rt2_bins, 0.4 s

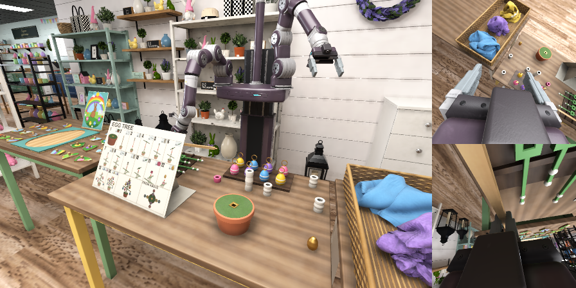R 463 -325 835, 3 -54 -84, 100 3 1, 11. L 351 413 1219, 68 30 -67, 41 -91 1, 94. Base. Camera 1373 411 1269, -83 -42 -36, -44 90 -1

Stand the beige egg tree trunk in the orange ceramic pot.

0 129 171 172 161 129 96 255 128 128 128 128 128 128 0 128 128 128
